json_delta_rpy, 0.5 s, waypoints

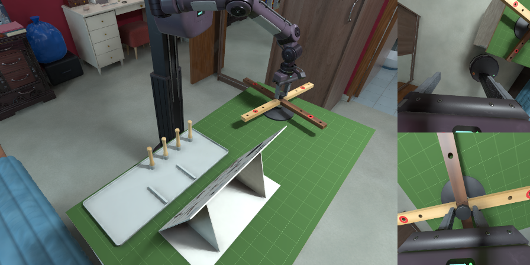R 555 11 99, 0 0 -100, -53 -85 0, 42. L 338 405 360, 0 0 -100, 0 -100 0, 110. Base. Camera 711 -1063 761, -37 65 -67, 87 49 0

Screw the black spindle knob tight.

{"right": {"position": {"x": 0.1, "y": 0.8, "z": 0.4}, "rotation": {"roll": -0.1, "pitch": 0.1, "yaw": 0.0}, "grip": 0.02}, "left": {"position": {"x": -0.2, "y": 0.2, "z": -0.1}, "rotation": {"roll": 0.0, "pitch": -0.1, "yaw": 0.0}}, "base": {"forward": -0.1, "left": 0.0, "turn_left": 0.0}}
